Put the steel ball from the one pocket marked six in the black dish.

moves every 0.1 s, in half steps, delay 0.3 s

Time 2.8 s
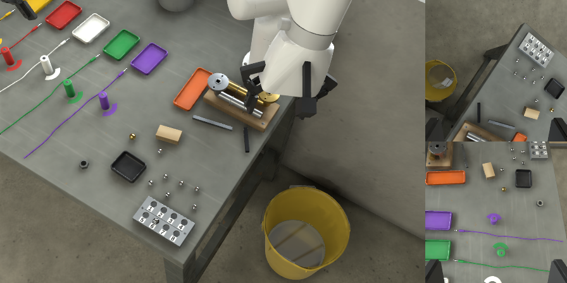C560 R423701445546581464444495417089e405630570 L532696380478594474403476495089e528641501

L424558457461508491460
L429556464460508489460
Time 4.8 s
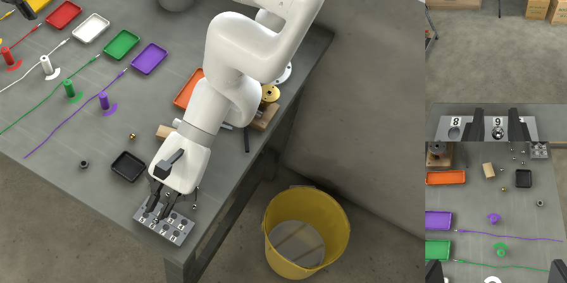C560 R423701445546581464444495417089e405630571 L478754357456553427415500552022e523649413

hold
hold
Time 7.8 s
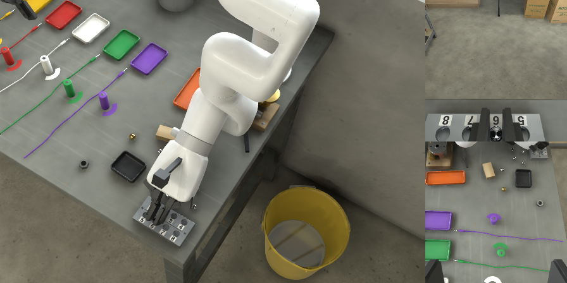C560 R423701445546581464444495417089e405630570 L477761356456553428415500552011e520656408

L476470548511516491500
L464474575513518490500
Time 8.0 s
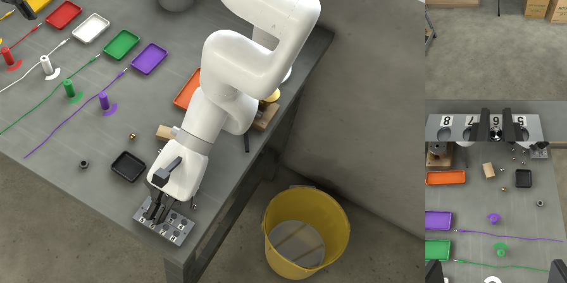C560 R423701445546581464444495417089e405630570 L477760356456553428415500552011e521654409

L455482590512518488500
L455494595512518488500
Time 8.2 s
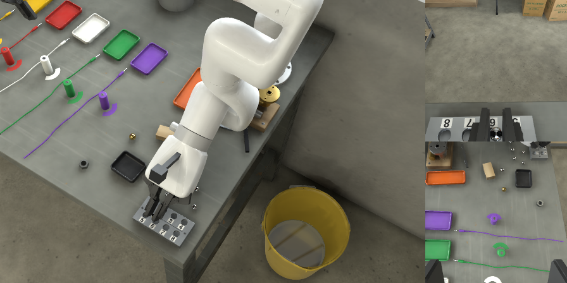C560 R423701445546581464444495417089e405630570 L476756358455555430416501555011e522650413

L455504590513520490500
L456514588512520492500
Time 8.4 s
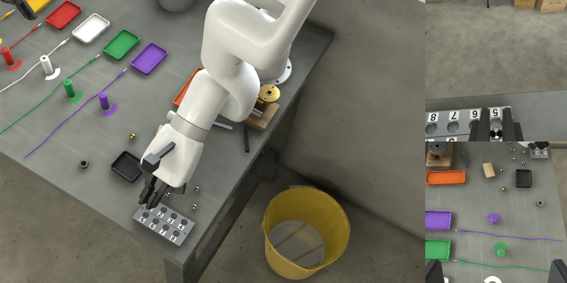C560 R423701445546581464444495417089e405630570 L472754364452560435420501560011e523644420

L467520569510518493500
L476520550508516494500
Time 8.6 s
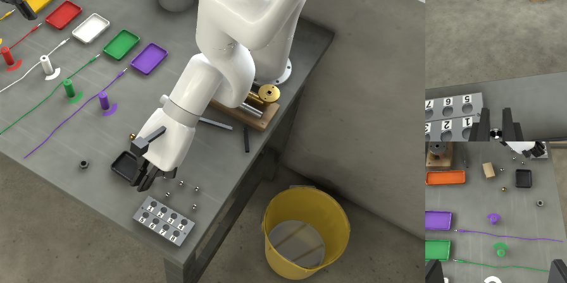C560 R423701445546581464445495417089e405630570 L468753374451564441424502565011e522640427

L488514523
hold
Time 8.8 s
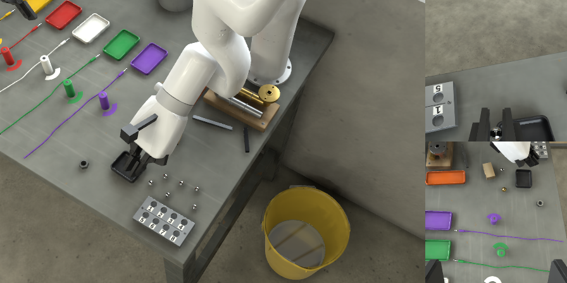C560 R423701445546581464445495417089e405630570 L463754383449568447429501570011e521638431

L498502501502500499500
hold
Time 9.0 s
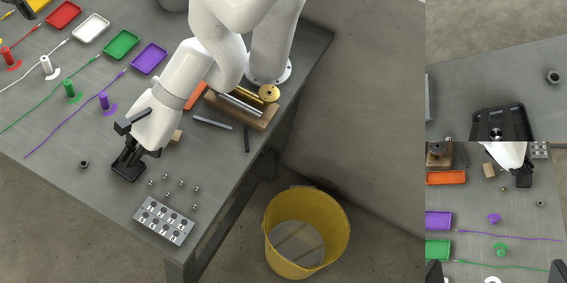C560 R423701445546581464444495417089e405630570 L460757389447571453433500575011e520638432

hold
L502498499
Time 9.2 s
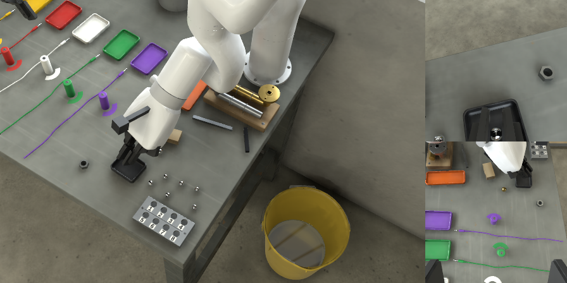C560 R423701445546581464444495417089e405630571 L460757389447571453434500575011e520638431

hold
hold
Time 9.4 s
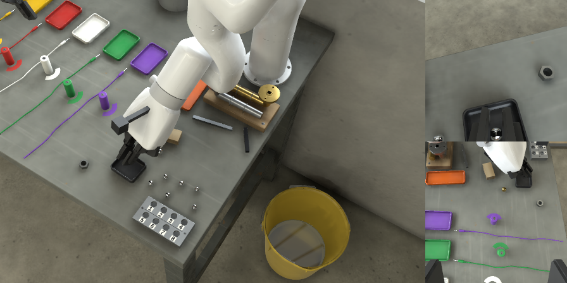C560 R423701445546581464444495417089e405630571 L460757389448572454434500575011e520638432

hold
hold
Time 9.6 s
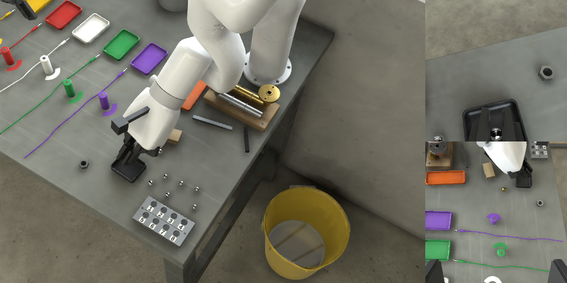C560 R423701445546581464444495417089e405630570 L460757389448572454434500575011e520638432

hold
hold
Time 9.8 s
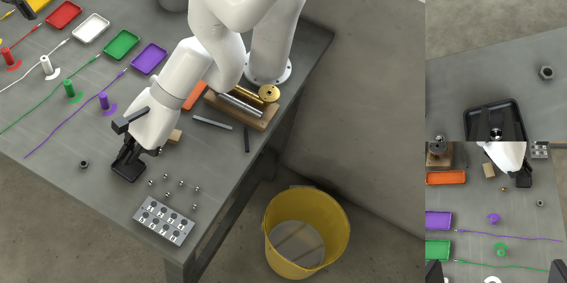C560 R423701445546581464444495417089e405630570 L460757389448572454434500575011e520638432

L499504498
L498518496
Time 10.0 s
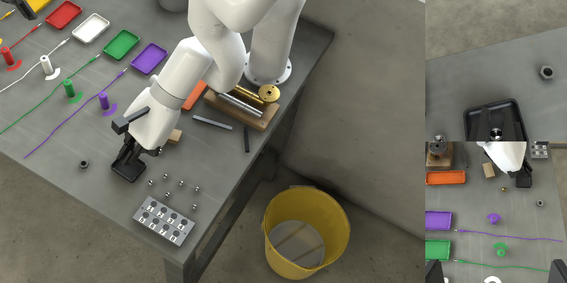C560 R423701445546581464444495417089e405630570 L460757389448572454434500575011e520638432

L497530493
L498530495
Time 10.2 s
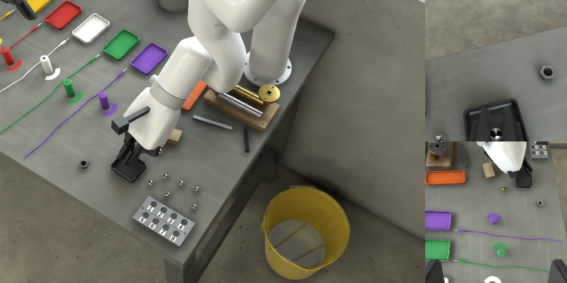C560 R423701445546581464444495417089e405630570 L460757389448572454434500575011e520638432

L496518495
L498508501
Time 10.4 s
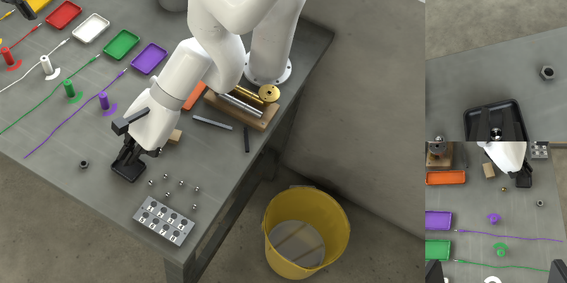C560 R423701445546581464444495417089e405630570 L460758389448571454434500575011e519639430

hold
hold
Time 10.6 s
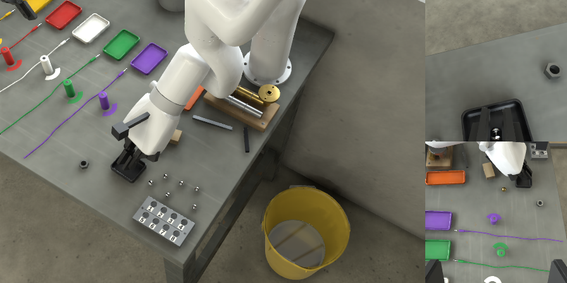C560 R423701445546581464444495417089e405630571 L459762388448572454434500575011e517642426

L500500500500500500511
hold
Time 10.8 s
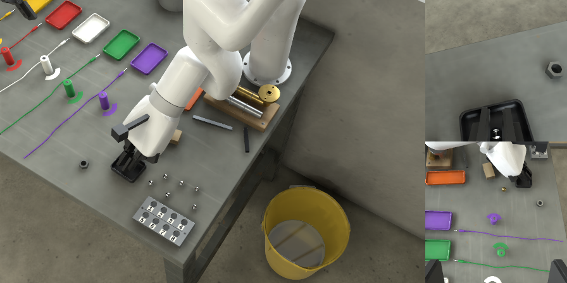C560 R423701445546581464444495417089e405630570 L459762388448571454434500575011e516643425

hold
hold
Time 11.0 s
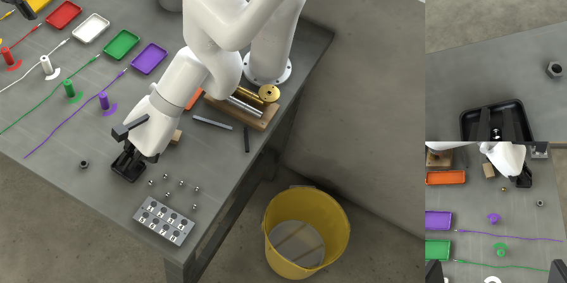C560 R423701445546581464444495417089e405630570 L459762388448571454434500575011e516643425

L500494500
L500476500
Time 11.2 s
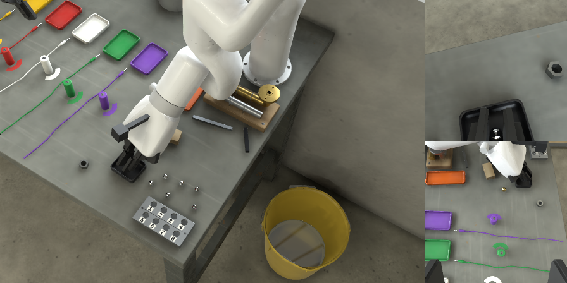C560 R423701445546581464444495417089e405630570 L459762388448571454434500575020e516643425

L500450500500500500540
L501424502500500500540
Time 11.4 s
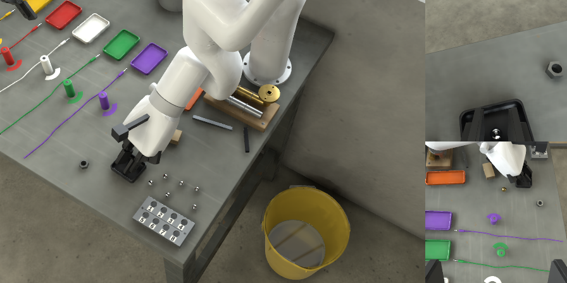C560 R423701445546581464444495417089e405630570 L459762388448571454434500575023e516643425

L503410503500500500540
L506414504500500500540
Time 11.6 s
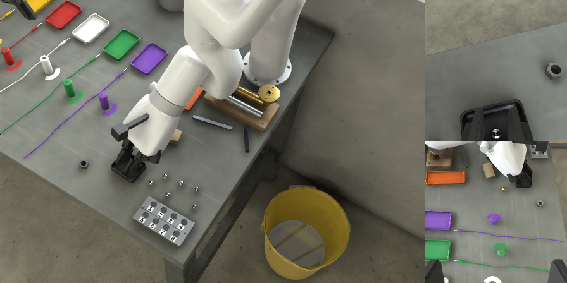C560 R423701445546581464444495417089e405630570 L459761388448571454434500575023e517641427

L506438504502502499540
L503466503502500499540
